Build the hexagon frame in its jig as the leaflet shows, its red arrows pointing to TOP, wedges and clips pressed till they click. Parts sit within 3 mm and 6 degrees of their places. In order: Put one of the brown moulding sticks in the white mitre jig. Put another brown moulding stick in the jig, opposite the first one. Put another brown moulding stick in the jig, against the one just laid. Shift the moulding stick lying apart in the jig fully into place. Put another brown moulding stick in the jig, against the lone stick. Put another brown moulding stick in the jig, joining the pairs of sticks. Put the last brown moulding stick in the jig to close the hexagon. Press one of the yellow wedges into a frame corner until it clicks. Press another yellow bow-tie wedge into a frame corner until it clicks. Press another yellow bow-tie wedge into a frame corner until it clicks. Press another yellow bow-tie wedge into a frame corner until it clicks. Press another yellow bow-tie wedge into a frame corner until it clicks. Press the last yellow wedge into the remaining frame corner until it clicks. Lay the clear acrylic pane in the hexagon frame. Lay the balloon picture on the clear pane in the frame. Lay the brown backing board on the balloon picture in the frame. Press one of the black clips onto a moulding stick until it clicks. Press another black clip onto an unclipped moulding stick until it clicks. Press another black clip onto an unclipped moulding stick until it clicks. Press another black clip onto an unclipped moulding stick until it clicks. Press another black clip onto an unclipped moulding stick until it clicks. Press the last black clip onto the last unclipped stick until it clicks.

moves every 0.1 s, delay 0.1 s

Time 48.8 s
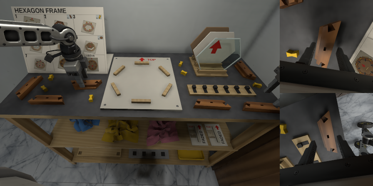C548 R628594329500600500489500401052e621537257 L440604364500600500498500600052e403523307

Le502498502
hold
L500501500
L500501500500500501460
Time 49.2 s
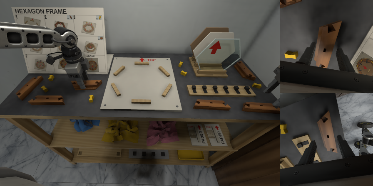C548 R628594329500600500489500401052e621537257 L440606364500600500498500600052e404523308

L500500500500500501460
L500500500500500500460
L500500500500500500490
L500499500500500500490
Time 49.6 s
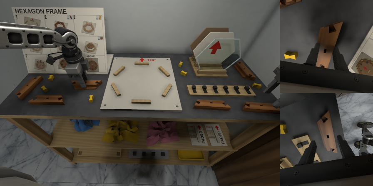C548 R628594329500600500489500401052e621537257 L440606364500600500498500600033e404523308

L500495500500500500490
L501490500
L503482501500498500500
L506476503500495500500
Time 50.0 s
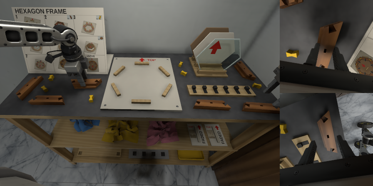C548 R628594329500600500489500401052e621537257 L440603364499600500497500600033e404522308

L513479507500489500500
L522485511500484500500
L529492514500482500500
L532497516500481500500
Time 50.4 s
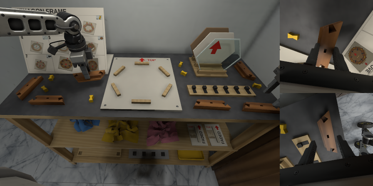C548 R628594329500600500489500401052e621537257 L447595368500600500479500598033e407519310

L534500517501481500500
L534501518501481500500
L534501517500481500500e536501515
L534500517500481500500e537502513
